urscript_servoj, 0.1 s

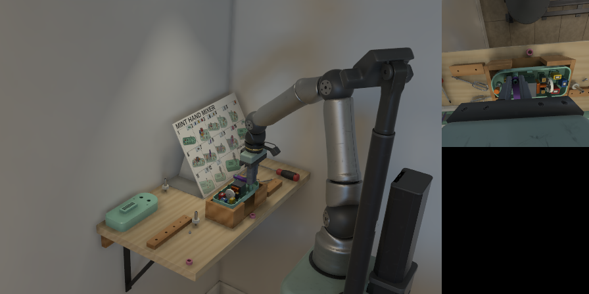R joints 47 17 29 118 -11 48 -12, 438 -154 116, 1 0 -100, 0 100 0, 15. Torso joints 529. Base. Camera -376 1331 1080, 48 -75 -44, -83 -55 4
servoj([0.8120, 0.2962, 0.5063, 2.0524, -0.1869, 0.8328, -0.2021])
rq_move(221)
set_torso([0.529])
set_base([0.000, 0.000, 0.0000])

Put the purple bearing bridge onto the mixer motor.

servoj([0.8051, 0.3111, 0.4991, 2.0620, -0.1977, 0.8091, -0.1922])
rq_move(255)
